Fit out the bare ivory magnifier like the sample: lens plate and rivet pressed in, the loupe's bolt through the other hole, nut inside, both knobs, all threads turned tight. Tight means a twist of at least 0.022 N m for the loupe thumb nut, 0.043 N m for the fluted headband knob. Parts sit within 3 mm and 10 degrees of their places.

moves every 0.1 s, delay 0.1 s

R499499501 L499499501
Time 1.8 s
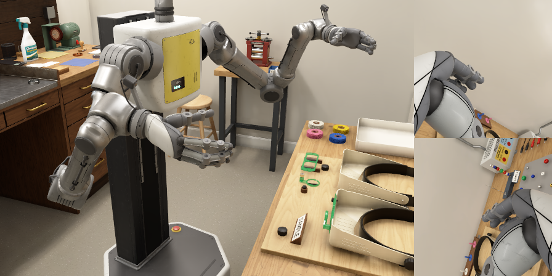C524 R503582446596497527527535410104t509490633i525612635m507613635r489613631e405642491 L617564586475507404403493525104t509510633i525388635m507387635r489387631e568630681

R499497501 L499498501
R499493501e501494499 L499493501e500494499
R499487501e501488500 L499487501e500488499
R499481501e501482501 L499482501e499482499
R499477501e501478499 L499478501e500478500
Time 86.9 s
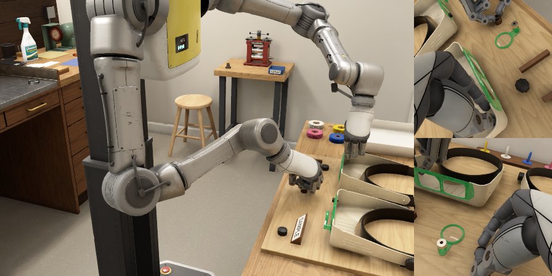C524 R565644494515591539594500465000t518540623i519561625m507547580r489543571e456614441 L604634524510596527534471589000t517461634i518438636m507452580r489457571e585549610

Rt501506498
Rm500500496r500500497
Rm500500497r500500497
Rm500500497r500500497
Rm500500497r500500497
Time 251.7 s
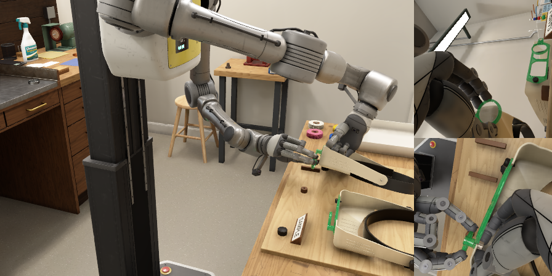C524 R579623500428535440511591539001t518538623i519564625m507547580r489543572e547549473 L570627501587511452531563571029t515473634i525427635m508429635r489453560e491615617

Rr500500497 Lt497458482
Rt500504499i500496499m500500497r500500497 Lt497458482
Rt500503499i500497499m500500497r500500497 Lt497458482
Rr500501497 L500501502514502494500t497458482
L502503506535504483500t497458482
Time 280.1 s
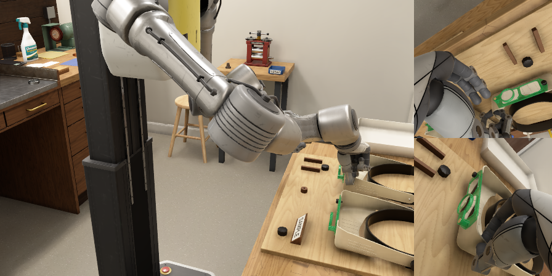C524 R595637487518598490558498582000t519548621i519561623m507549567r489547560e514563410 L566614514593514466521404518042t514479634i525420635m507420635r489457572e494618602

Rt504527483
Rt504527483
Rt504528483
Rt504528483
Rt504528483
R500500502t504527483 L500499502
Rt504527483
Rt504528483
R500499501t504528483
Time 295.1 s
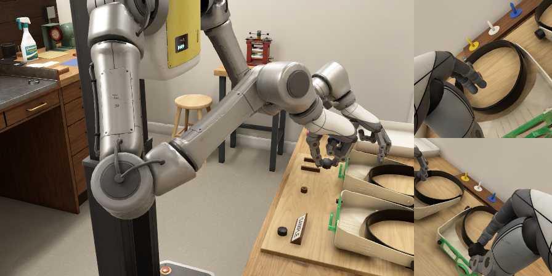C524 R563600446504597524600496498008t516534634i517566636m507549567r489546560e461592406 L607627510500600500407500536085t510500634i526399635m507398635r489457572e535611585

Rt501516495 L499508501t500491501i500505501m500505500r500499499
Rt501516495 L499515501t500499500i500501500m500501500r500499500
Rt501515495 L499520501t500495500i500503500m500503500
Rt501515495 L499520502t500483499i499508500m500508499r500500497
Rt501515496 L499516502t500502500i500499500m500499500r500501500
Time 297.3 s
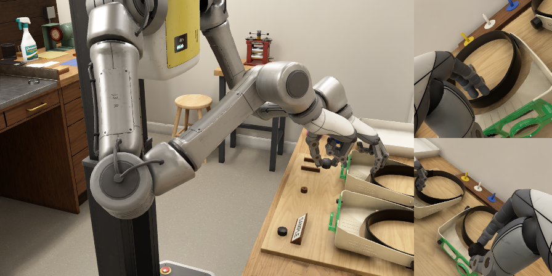C524 R563600446504597524600496498008t516534634i517566636m507549567r489546560e461592407 L607637510503600499407503536064t512491634i526414635m506408633r489456572e531612587

Rt501515496 Lt500494500i499503500m500502502r500500499
Rt501516495 Lt501479499i499510499m500509501r500500497
Rt501516495 Lt503464494i498518497m500516499r500500497
Rt501516495 Lt504454488i498524495m500522497r500500497
Rt501515495 Lt504454488r500500497
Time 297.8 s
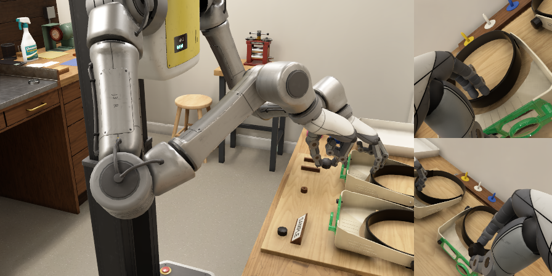C524 R563600446504597524600496498008t516534634i517566636m507549567r489546560e461592407 L607637510503600499407503536059t512488634i526413636m507412633r489456569e531612587

Rt501515495 Lt505453486i497531494m500511497r500500497
Rt501515495 Lt505455486r500500497
Rt501515496 Lt505455486m500503500r500499497
Rt501515496 Lt505456486r500499497
Rt501515496 Lt505456486r500499497
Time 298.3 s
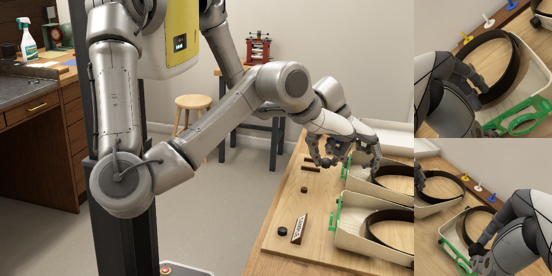C524 R562600446504597524600496498008t516534634i517566636m507549567r489546560e462592407 L606637510503600498407503536046t513483634i526409636m507433630r489456564e531612587

Rt501516495 Lt504456486
Rt501516495 Lt504456486r500499498
Rt501516495 Lt504456486
Rt501515495 Lt504456486r499498499
Rt501515495 Lt504456486
Rt501515496 Lt505456486
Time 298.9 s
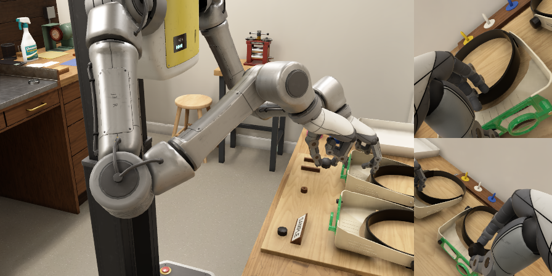C524 R563600446504597524600496498008t516534634i517566636m507549567r489546560e462592407 L606637510503600498407503536045t513483634i526409636m506433630r489454560e531612587

Rt501515496 Lt505456486
Rt501515496 Lt505456486
Rt501516495 Lt505456486
Rt501516495 Lt505456486
Rt501516495 Lt505456486
Rt501515495 Lt505456486
Rt501515495 Lt505456486
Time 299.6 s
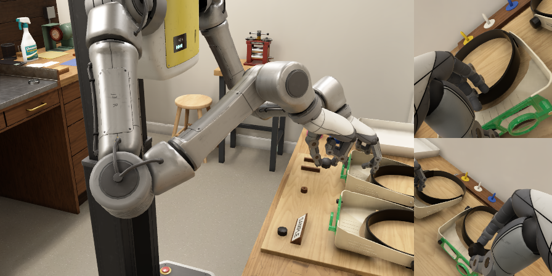C524 R563600446504597524600496498008t516534634i517566636m507549567r489546560e462592407 L606637510503600498407503536046t513483634i526409636m506433630r488453560e531612587

Rt501515495 Lt505456486
Rt501515496 Lt505456486
Rt501515496 Lt505456486
Rt501515496 Lt505456486
Rt501516495 Lt505456486
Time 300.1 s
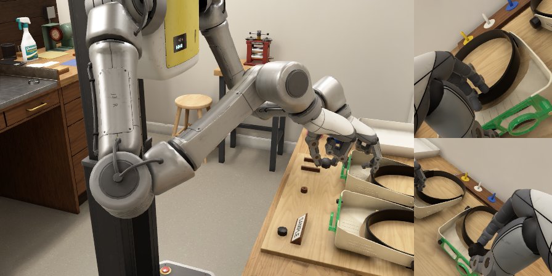C524 R563600446504597524600496498008t516534634i517566636m507549567r489546560e462592407 L606637510503600498407503536045t513483634i526409636m506433630r488453560e531612587

Rt501516495 Lt505456486
Rt501516495 Lt505456486
Rt501515495 Lt505456486
Rt501515495 Lt505456486
Rt501515495 Lt505456486
Rt501515496 Lt505456486
Rt501515496 Lt505456486
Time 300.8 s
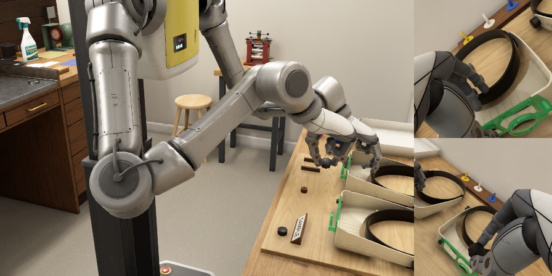C524 R563600446504597524600496498008t516534634i517566636m507549567r489546560e462592407 L606637510503600498407503536045t513483634i526409636m506433630r488453560e531612587

Rt501515496 Lt505456486
Rt501516495 Lt505456486
Rt501516495 Lt505456486
Rt501516495 Lt505456486
Rt501515495 Lt505456486
Rt501515495 Lt505456486
Rt501515495 Lt505456486
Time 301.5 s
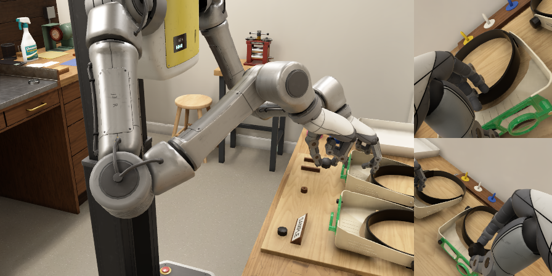C524 R563600446504597524600496498008t516534634i517566636m507549567r489546560e462592407 L606637510503600498407503536045t513483634i526409636m506433630r488453560e531612587

Rt501515496 Lt505456486
Rt501515496 Lt505456486
Rt501515496 Lt505456486
Rt501516495 Lt505456486
Rt501516495 Lt505456486
Rt501516495 Lt505456486
Rt501515495 Lt505456486
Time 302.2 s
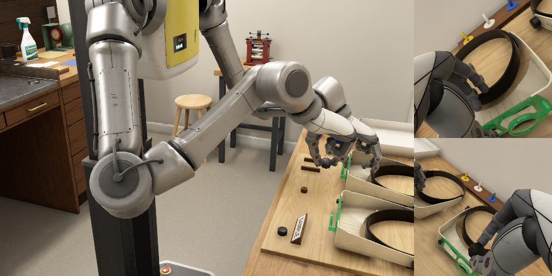C524 R563600446504597524600496498008t516534634i517566636m507549567r489546560e462592407 L606637510503600498407503536045t513483634i526409636m506433630r488453560e531612587

Rt500515495 Lt505456486
Rt500515495 Lt505456486
Rt500515496 Lt505456486
Rt500515496 Lt505456486
Rt500515496 Lt505456486
Rt501516495 Lt505456486
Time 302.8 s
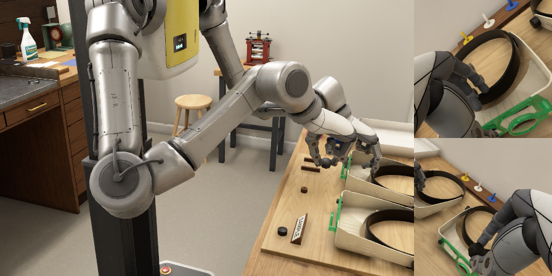C524 R563600446504597524600496498008t516534634i517566636m507549567r489546560e462592407 L606637510503600498407503536045t513483634i526409636m506433630r488453560e531612587

Rt501516495 Lt505456486
Rt501516495 Lt505456486
Rt500515495 Lt505456486
Rt500515495 Lt505456486
Rt500515495 Lt505456486
Rt500515496 Lt505456486
Rt500515496 Lt505456486
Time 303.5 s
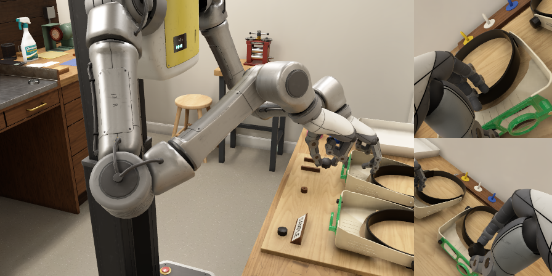C524 R563600446504597524600496498008t516534634i517566636m507549567r489546560e462592407 L606637510503600498407503536045t513483634i526409636m506433630r488453560e531612587

Rt500515496 Lt505456486
Rt500516495 Lt505456486
Rt500516495 Lt505456486
Rt500516495 Lt505456486
Rt500516495 Lt505456486
Rt500515495 Lt505456486
Rt500515495 Lt505456486
Rt500515495 Lt505456486
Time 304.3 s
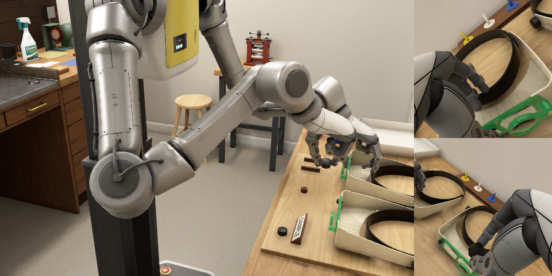C524 R563600446504597524600496498008t516534634i517566636m507549567r489546560e462592407 L606637510503600498407503536045t513483634i526409636m506433630r488453560e531612587

Rt500515496 Lt504462489i498529495
Rt500515496 L501505501t501483497i499512499
Rt500515496 L501501501t500501500i500499500e507497499
Rt500516495 L500498500m500499500e508497499
Rt500516495 L500495501i500499500
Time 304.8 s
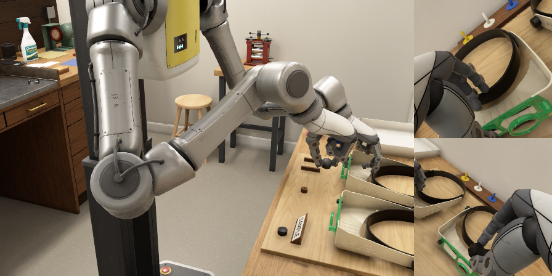C524 R563600446504597524600496498008t516534634i517566636m507549567r489546560e462592407 L607637510502600499407502536048t513486634i526410635m506433630r488453560e531612587

Rt500516495 L499495501t500499500i500497500m500498500
Rt500516495 L499495501t500501500i500496500m500497500
Rt500516495 Lt499505499i500494500m500491501r500501502
Rt500515495 L499498501t499507500i500492500m500482504r500501505
Rt500515495 Lt499507500i499490500m500479504r500501506
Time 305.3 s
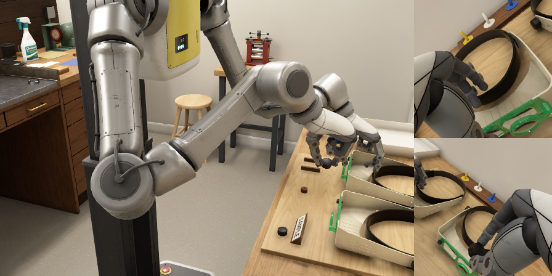C524 R563600446504597524600496498008t516534634i517566636m507549567r489546560e461592406 L607635510500600500407500536058t512489634i526403635m507426631r488454561e533612587

Rt500515495 Lt499507500i499490500m500481503r500501506
Rt500515495 Lt499508500i499492500m500485501r501501505
Rt500515496 Lt499507500i500494499m500490500r501502504
Rt500515496 Li500498500
Rt500515496 Li500504500m500496500r500501502
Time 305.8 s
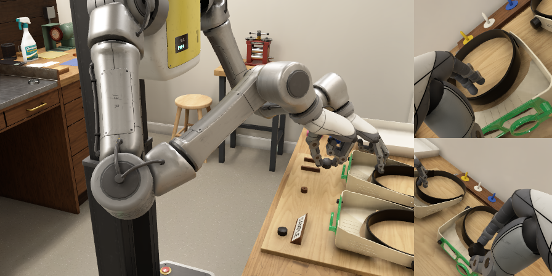C524 R563600446504597524600496498008t516534634i517566636m507549567r489546560e461592406 L607635510500600500407500536090t510500634i525389635m507399635r489456570e533612587

Rt500516495 Lt499504500i500504500m500494500
Rt500516495 Lt499507500i500499500m500492500
Rt500516495 Lt499508499i500494499m500492500
Rt500516495
Rt500516495
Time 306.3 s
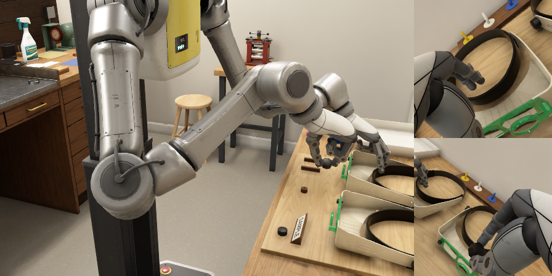C524 R563600446504597524600496498008t516534634i517566636m507549567r489546560e461592406 L607635510500600500407500536104t509509633i525389635m507389635r489457572e533612587

Rt500516495
Rt500515495
Rt500515495
Rt500515495 Lt501496501i500503501m500501500
Rt500515496 L502501500t501492501i500508501m500505500
Rt500515496 L504503499500501500500
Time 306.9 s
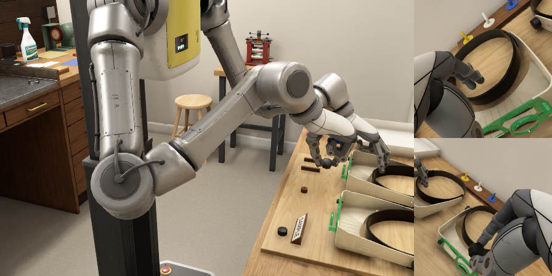C524 R563600446504597524600496498008t516534634i517566636m507549567r489546560e461592406 L607635510500600500407500536103t509508633i525389635m507388635r489457572e533612587

Rt500515496 L505507499t501495500i500505500m500505500
Rt500516495 L503509500500501500500i500502500m500505500
Rt500516495 L501509500t500493501i500504501r500500499
Rt500516495 L499508501t500499500i501500500m500501500r500500499
Rt500516495 L499505501t500501500i501500500m500501500r499500500
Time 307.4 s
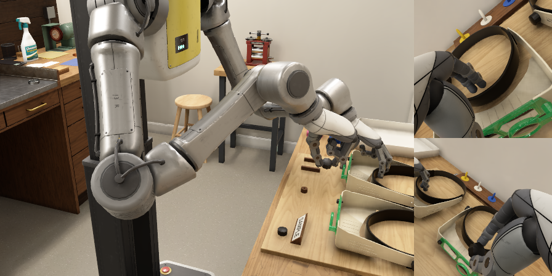C524 R563600446504597524600496498008t516534634i517566636m507549567r489546560e461592406 L609639509500600500407500537085t511498634i525398636m507396635r489457571e534611587

Rt500516495 Li500499499r500500501
Rt500516495
Rt500516495 Lm500501500
Rt500516495 Lt501497500i500503500m500505500
Rt500516495 Li500506500m500505500
Rt500516495 Lt501497500i500506500m500505500
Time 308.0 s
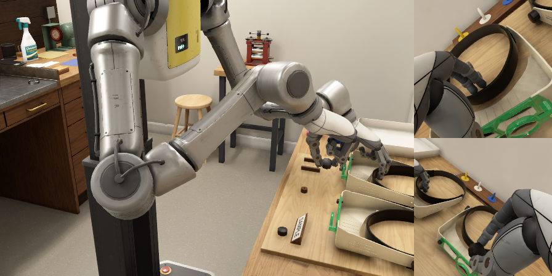C524 R563600446504597524600496498008t516534634i517566636m507549567r489546560e461592406 L608640509500600500407500537083t511498634i526399635m507400635r489457572e533612587

Rt500516495 Lt501496500i500506500m500505500
Rt500516495 Li500506500m500505500
Rt500516495 Lt501496500i500506500m500505500
Rt500516495 Lt501496500i500506500m500499500
Rt500516495 Lt500499500i500501500m500501500
Rt500516495 Lt501485500i500507500m500507499r500500498
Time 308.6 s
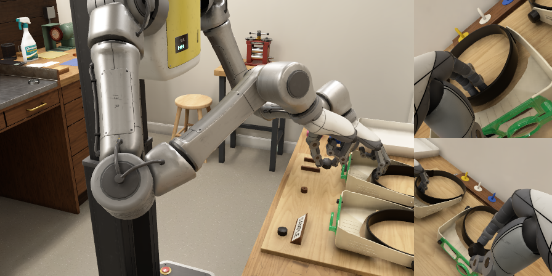C524 R563600446504597524600496498008t516534634i517566636m507549567r489546560e461592406 L609640509500600500407500537071t511494634i526409635m507405635r489457572e533612587

Rt500516495 Lt502469497i499515499m500516498r500500497
Rt500516495 Lt504453490i498523497m500522495r500500497
Rt500516495 Lt504454490i498523497m499522495r500500497
Rt500516495 Lt504453489i498525496m499524495r500500497
Rt500516495 Lt504453489r500500497
Rt500516495 Lt504453489r500500497
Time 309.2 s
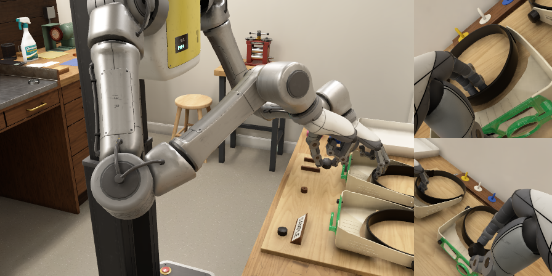C524 R563600446504597524600496498008t516534634i517566636m507549567r489546560e461592406 L608640509500600500407500537066t512491634i526410635m507407635r489456567e533612587

Rt500516495 Lt504453488r500499497
Rt500516495 Lt504453488r500499497
Rt500516495 Lt504453488r500499497
Rt500516495 Lt504453489r500499498
Rt500516495 Lt504453489
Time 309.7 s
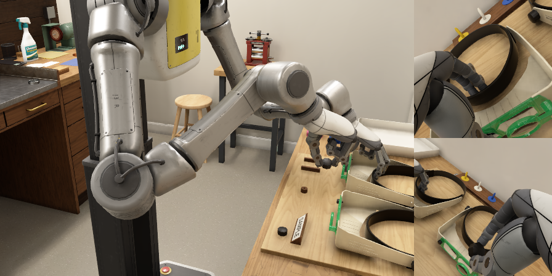C524 R563600446504597524600496498008t516534634i517566636m507549567r489546560e461592406 L608640509500600500407500537066t512491634i526410635m507407635r489455562e533612587

Rt500516495 Lt504453489r500498499
Rt500516495 Lt504453489
Rt500516495 Lt504453489
Rt500516495 Lt504453489
Rt500516495 Lt504453489
Rt500516495 Lt504453489
Rt500516495 Lt504453489
Rt500516495 Lt504453489
Rt500516495 Lt504453489
Rt500516495 Lt504453489
Rt500516495 Lt504453489
Rt500516495 Lt504453489
Rt500516495 Lt504453489
Rt500516495 Lt504453489
Rt500516495 Lt504453489
Rt500516495 Lt504453489
Rt500516495 Lt504453489
Rt500516495 Lt504453489
Rt500516495 Lt504453489
Rt500516495 Lt504453489
Rt500516495 Lt504453489
Rt500516495 Lt504453489
Rt500516495 Lt504453489
Rt500516495 Lt504453489
Rt500516495 Lt504453489
Rt500516495 Lt504453489
Rt500516495 Lt504453489i497526496
Rt500516495 Lt504453489
Rt500516495 Lt504453489
Rt500516495 L499499501t504453489
Rt500516495 Lt504453489
Rt500516495 Lt504453489
Rt500516495 Lt504453489
Rt500516495 Lt504453489
Rt500516495 Lt503453489
Rt500516495 Lt503453489
Rt500516495 Lt503453489
Rt500516495 Lt503453489
Rt500516495 Lt503453489
Rt500516495 Lt503453489
Rt500516495 Lt503453489
Rt500516495 Lt503453489
Rt499516495 Lt503453489
Rt499516495 Lt503453489
Rt499516495 Lt503453489
Rt499516495 Lt503453489
Rt499516495 Lt503453489
Rt499516495 Lt503453489
Rt499516495 L499494501t503453489
Rt499516495 L499488501t503453489
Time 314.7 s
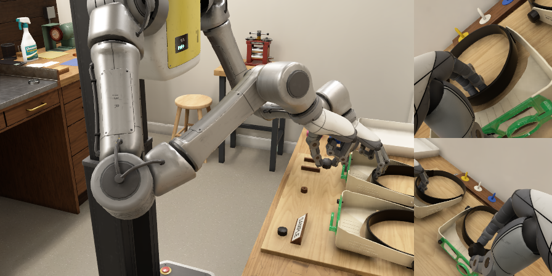C524 R563600446504597524600496498008t516534634i517566636m507549567r489546560e461592406 L608640509500600500407500537066t512491634i525410635m507407635r489453560e533612587

Rt499516495 L500480501t503453489i498525496
Rt499516495 L499473501t503453489
Rt499516495 L494464501500500497500t502453489
Rt499516495 L487455500501500493500t502453489
Rt499516495 L471453499502500484500t502453489
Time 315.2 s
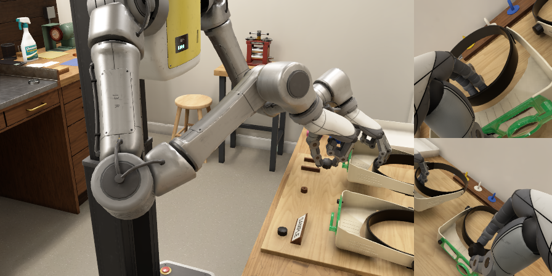C524 R563600446504597524600496498008t516534634i517566636m507549567r489546560e461592406 L608630509501600500407501537066t512491634i525410635m507407635r489453560e535611586

Rt499516495 L455456499504499476500t502453489e482508507
Rt499516495 L444459499505499470500t502453489e476510510
Rt499516495 L442461499505499469500t502453489e477508508
Rt499516495 L449465501510501471500t502453489e488504503
Rt499516495 L461469503517502475500t502453489e502499498
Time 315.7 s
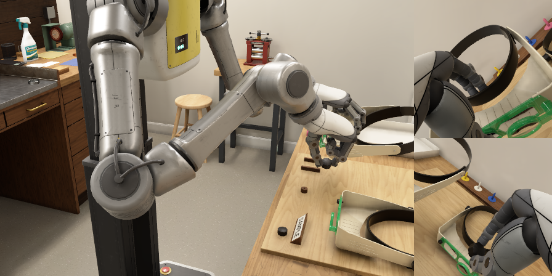C524 R563600446504597524600496498008t516534634i517566636m507549567r489546560e461592406 L588607509542590507415537537066t512491634i526410635m507407635r489453560e526614588

Rt499516495 L479474506527504481500t502453489e515495491
Rt499516495 L494479509537506487500t502453489e515495486
R503495503501500500500t499516495 L502482510543506490500t502453489e517494485
R507489504503500500500t499516495 L503483509544506491500t502453489e512495487
R513483506505500499500t499516495 L502484508544506491500t502453489e507496491
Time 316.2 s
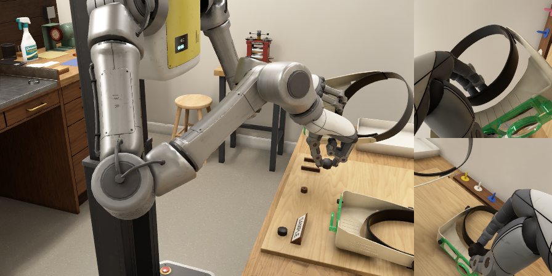C524 R563600446504597525600496498008t516534634i517566636m507549567r489546560e462592406 L579593513570559540433535565066t512491634i526410635m507407635r489453560e531612585

R518478508506500499500t499516495 L502485508544506490500t502453489e506497495
R527468511509500499500t499516495 L503486507544506490500t502453489e503499500
R536459513512500499500t499516495 L503488506544506490500t502453489e497502503
R542453515514500498500t499516495 L502490504544506491500t502453489e491504506
R542452515515501498500t499516495 L502492504543506491500t502453489e496502511
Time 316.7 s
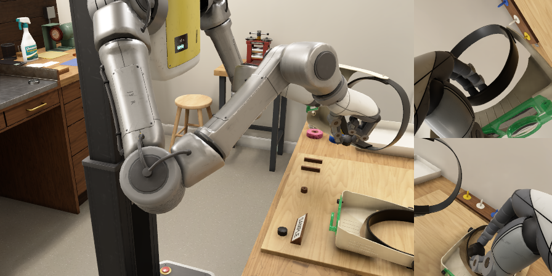C524 R576586451505592538600496498008t516534634i517566636m507549567r489546560e477588407 L581583517582504558443485581066t512491634i526410635m507407635r489453560e533612583

R541453517515501498500t499516495 L501493503537505492500t502453489
R540456518514500497500t499516495 L500495502530504493500t502453489
R531476525510496494500t499516495 L500496502522503495500t502453489
R521501533506493491500t499516495 L500497502515502496500t502453489
R510517535503493491500t499516495 L499498501510501497500t502453489
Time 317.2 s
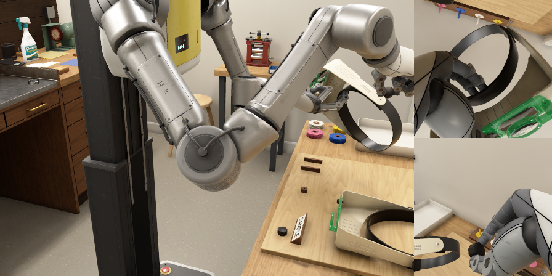C524 R597565460507580559600492499008t516534634i517566636m507549567r489546560e499581412 L583579517583461539445447564066t512491634i526410635m507407635r489453560e535611589

R503520529501495492500t499516495 L499498501508501498500t502453489
R499517520500497495500t499516495 L499498501t502453488
R499513514499498497500t499516495 Lt502453488
R500507508t499516495 Lt502453489
Rt499516495 Lt502454489
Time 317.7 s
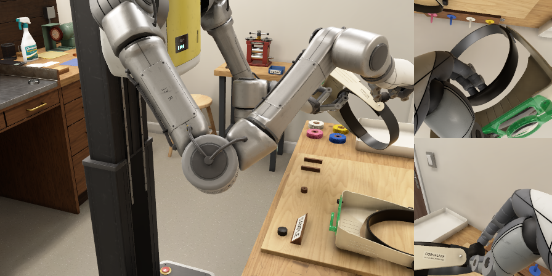C524 R600573473511578561598481507008t516534634i517566636m507549567r489546560e499588420 L582578517583455533444441558066t512491634i526410635m507407635r489453560e537610591

Rt499516495 Lt502454489
Rt499516495 Lt502453489
Rt499516495 Lt501453489
Rt499516495 Lt501454489
Rt499516495 Lt501454488
R498499500t499516495 Lt501453489
Rt499516495 Lt501453489
Rt499516495 Lt501453489
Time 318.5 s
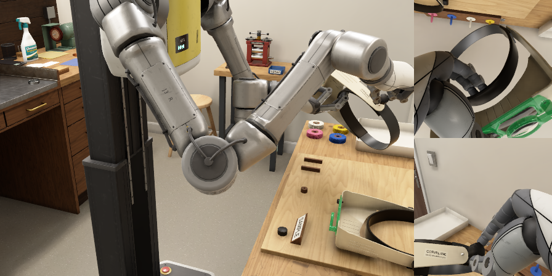C524 R600574474511578561598481507008t516534634i517566636m507549567r489546560e499589420 L583578517583455533444441558066t512491634i526410635m507407635r489453560e537610590

Rt499516495 Lt501453489
Rt499516495 Lt501453489
Rt499516495 Lt501453489
Rt499516495 Lt501453489
Rt499516495 Lt501453489
Rt499516495 Lt501453489i498525496
Rt499516495 Lt501453488
Rt499516495 Lt501453488
Rt499516495 Lt501453489
Rt499516495 Lt501454489
Rt499516495 Lt501454489
Rt499516495 Lt501453489
Rt499516495 Lt501453489
Rt499516495 Lt501453489
Rt499516495 Lt501453488
Rt499516495 Lt501454488
Rt499516495 Lt501454489
Rt499516495 Lt501453489
Rt499516495 Lt501453489
Rt499516495 Lt501453489
Rt499516495 Lt501454489
Rt499516495 Lt501454489
Rt499516495 Lt501453489
Rt499516495 Lt501453489
Rt499516495 Lt501453489
Rt499516495 Lt501454489
Rt499516495 Lt501454489
Rt499516495 Lt501453489
Rt499516495 Lt501453489
Rt499516495 Lt501453489
Rt499516495 Lt501454489
Rt499516495 Lt501454489
Rt499516495 Lt501453489
Rt499516495 Lt501453489
R500500503t499516495 Lt501453489
R500503507500499500500t499516495 Lt501454489
R501505511t499516495 Lt501454489
R501507512499499500500t499516495 Lt501453489
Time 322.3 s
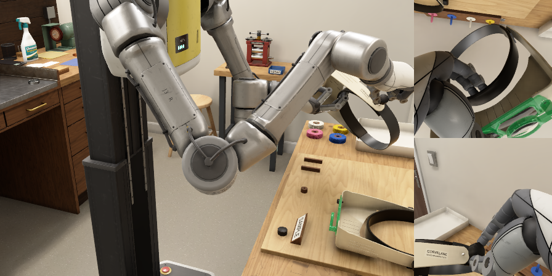C524 R600574475511578561598481508008t516534634i517566636m507549567r489546560e499589421 L583578517583455533444441558066t512491634i526410635m507407635r489453560e537610590

R500506511t499516495 Lt501453489
R499505508t499516495 Lt501453489
R499503505t499516495 Lt501454489
R499501503t499516495 Lt501454489m500524495
R499500502t499516495 Lt501453489
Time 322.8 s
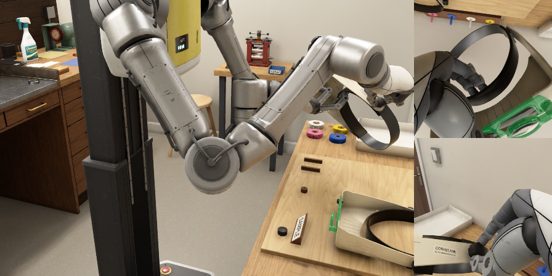C524 R601578479510579561598481509008t516534634i517566636m507549567r489546560e500591424 L583578517583455533444441558066t512491634i526410635m507407635r489453560e537610590

R499500502t499516495 Lt501453489m499524495
R500500502501508510500t499516495 Lt501454489
R500500502503524527500t499516495e523493515 Lt501454489
R501499502503537540500t499516495 Lt501453489
R501499502503541545500t499516495 Lt501453489
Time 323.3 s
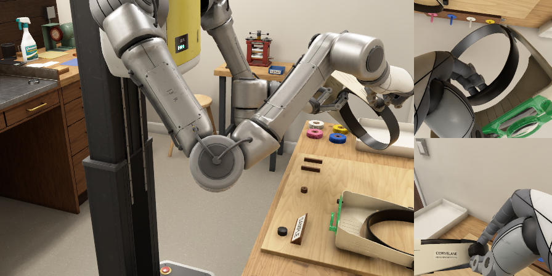C524 R601578480505579562600498494008t516534634i517566636m507549567r489546560e503590426 L582578517583455533444441558066t512491634i526410635m508407635r489453560e537610590

R501499502503541546500t499516495e547460507 Lt501453489
R501499502502541546500t499516495e543442486 Lt501454489
R500499499502541547500t499516495e539429476 Lt501453489
R499500497502541546500t499516495e535425480 L498498499500500499500t501453489i497525496
R499500498503541546500t499516495e530426487 Lt501453489
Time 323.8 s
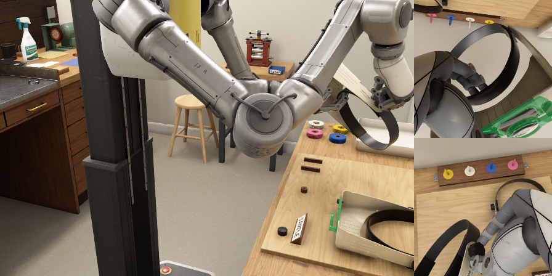C524 R601578481491572569544565438008t516534634i517566636m507549567r489546560e524568426 L583578517583455533444440558066t512491634i527410635m508407635r489453560e537610590

R499499499503541546500t499516495e527426495 Lt501453489
R498499499503541546500t499516495e525430504 Lt502453489
R498499499503541546500t499516495e521439513 Lt502453489
R499498499503534537500t499516495e516455516 Lt502453489
R499497499502520521500t499516495e511476513 Lt502453489
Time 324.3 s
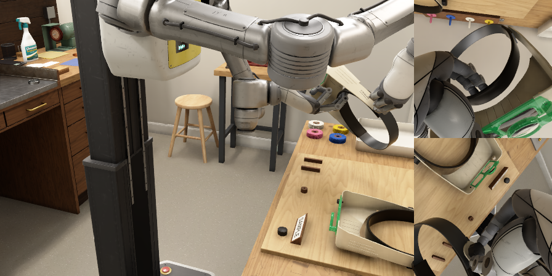C524 R601579480492559580439561449008t516534634i517566636m507549567r489546560e537533424 L583578517583454533444440558066t512491634i527410635m508407635r489453560e537610590

R499498500501508508500t499516495 Lt502453489
Rt499516495 Lt502454489
R498500501t499516495 Lt502453489
R498500501500500500500t499516495 Lt502453489
Rt499516495 Lt502453489
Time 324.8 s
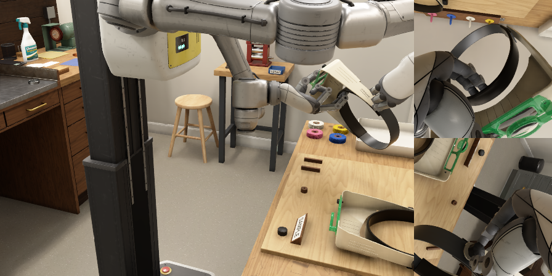C524 R601578480496556582420548464008t516534634i517566636m507549567r489546560e539527426 L582578517583454533444441558066t512491634i526410635m507407635r489453560e537610590

Rt499516495 Lt502453489
Rt499516495 Lt502454489
Rt499516495 L499499501t502454489
Rt499516495 Lt502453489
Rt499516495 Lt502453489
Rt499516495 Lt502453489
Rt498516495 Lt502453489
Rt498516495 Lt502453489
Rt498516495 Lt502453489
Rt498516495 Lt502453489
Rt498516495 Lt502453489
Rt498516495 Lt502453489
Rt498516495 Lt502453489
Rt498516495 Lt502453489
Rt498516495 Lt503453489
Rt498516495 Lt503453489
Rt498516495 Lt503453489
Rt498516495 Lt503453489
Rt498516495 Lt503453489
Rt498516495 Lt503453489
Rt498516495 Lt503453489
Rt498516495 Lt503453489
Rt498516495 Lt503453489
Rt498516495 Lt503453489
Rt498516495 Lt503453489
Rt498516495 Lt503453489
Rt498516495 Lt503453489
Rt498516495 Lt503453489
R499498500t498516495e502495504 Lt503453489
R499498499t498516495e504492505 Lt503453489
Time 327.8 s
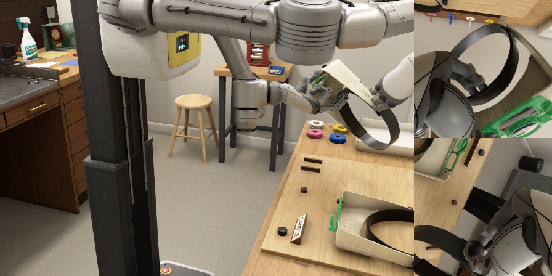C524 R601578480496556583420548464007t516534634i517566636m507549567r489546560e539527426 L583578517583454533444441558066t512491634i526410635m507407635r489453560e537610591

R498497498t498516495e504493504 Lt503453489
Rt498516495e501494502 Lt503453489
R498497500t498516495 Lt503453489
Rt498516495 Lt503453489
Rt498516495 Lt503453489
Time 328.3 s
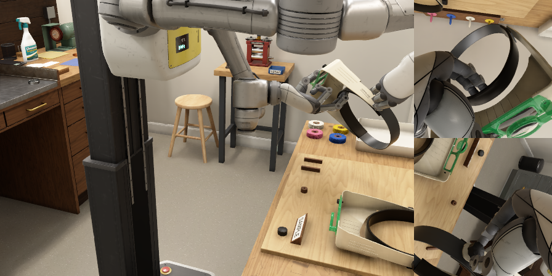C524 R601577479496556583420548464007t516534634i517566636m507549567r489546560e539523426 L583578517583454533444441558066t512491634i526410635m507407635r489453560e537610591

Rt498516495 Lt503453489
Rt498516495 Lt503453489
Rt498516495 Lt503453489
Rt498516495 Lt503453489
Rt498516495 Lt503453489
Rt498516495 Lt503453489
Rt498516495 Lt503453489
Rt498517495 Lt503453489
Rt498517495 Lt503453489
Rt498516495 Lt504453489
Rt498516495 Lt504453489
R499498500499490489500t498516495e500488499 Lt504453489
R500497499497474471500t498516495 Lt504453489
R500495499496463459500t498516495e486483476 Lt504453489
R498496500496459455500t498516495e478496468 Lt504453489
